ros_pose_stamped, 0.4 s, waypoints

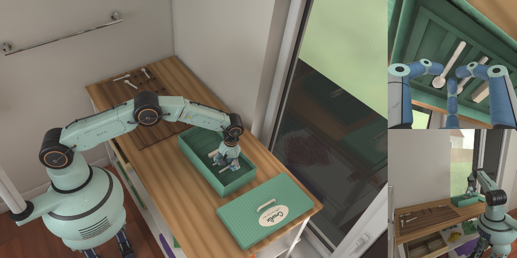R -281 -615 87, 0 3 -100, 100 7 0, 20, tips 0 -24 133, 12 8 132, -13 8 133. Base. Camera -956 -32 1274, 58 -35 -73, -52 -85 0
pose: {position: {x: -0.2812, y: -0.6146, z: 0.0870}, orientation: {x: -0.684, y: -0.730, z: -0.013, w: 0.012}}
gripper: {position: 0.0203}
thumb: {thumb_x: 0.0000, thumb_y: -0.0245, thumb_z: 0.1331}
index: {index_x: 0.0122, index_y: 0.0078, index_z: 0.1321}
middle: {middle_x: -0.0135, middle_y: 0.0077, middle_z: 0.1325}
base: {forward: 0.0000, left: 0.0000, turn_left: 0.000}

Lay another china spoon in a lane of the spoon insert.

pose: {position: {x: -0.2314, y: -0.6099, z: 0.1070}, orientation: {x: -0.684, y: -0.730, z: -0.013, w: 0.013}}
gripper: {position: 0.0442}
thumb: {thumb_x: 0.0000, thumb_y: -0.0311, thumb_z: 0.1335}
index: {index_x: 0.0258, index_y: 0.0149, index_z: 0.1326}
middle: {middle_x: -0.0257, middle_y: 0.0149, middle_z: 0.1329}
base: {forward: 0.0007, left: 0.0001, turn_left: 0.000}
